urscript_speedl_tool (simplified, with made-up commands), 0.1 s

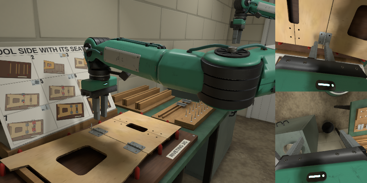R 580 18 1205, 0 100 0, -59 0 -81, 110. L -112 254 604, 0 100 0, -59 0 -81, 20. Base. Camera 338, 1 27 96, 100 -4 0

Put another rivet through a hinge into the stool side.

right: speedl(in_tool([0.004, -0.002, -0.001, 0.00, 0.00, 0.00]), a=5)
right: rq_move(0)
left: speedl(in_tool([0.123, -0.206, 0.005, 0.00, 0.00, 0.00]), a=5)
left: rq_move(208)
set_base([0.000, 0.000, 0.00])
